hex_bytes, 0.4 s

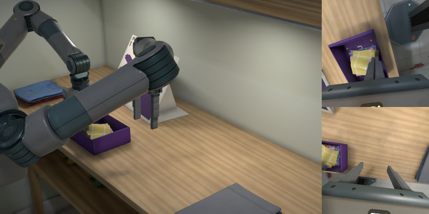R -77 776 1626, -4 100 -4, 60 0 -80, 90. L -320 881 1800, 0 100 0, -89 0 -46, 2. Base. Camera 1754, -1 41 91, 100 3 0

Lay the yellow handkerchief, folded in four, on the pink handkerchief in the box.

8008008008008008004C48178048B6800800800FA6800800800
